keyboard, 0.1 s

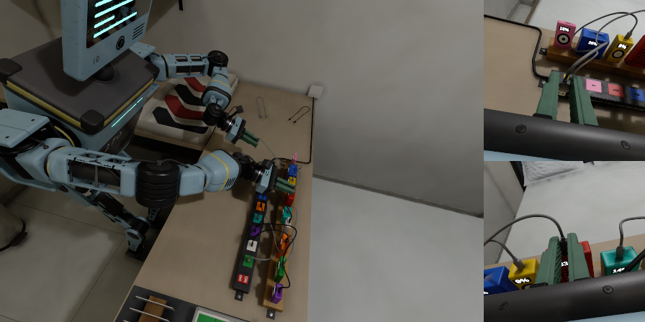R 235 641 468, 93 27 -24, -25 0 -97, 9. L 115 636 698, 87 44 -20, -23 1 -97, 14. Base. Camera 767, 7 73 68, 100 -9 0

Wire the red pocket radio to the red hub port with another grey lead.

R> f1 k1 l3 x9 L> x14
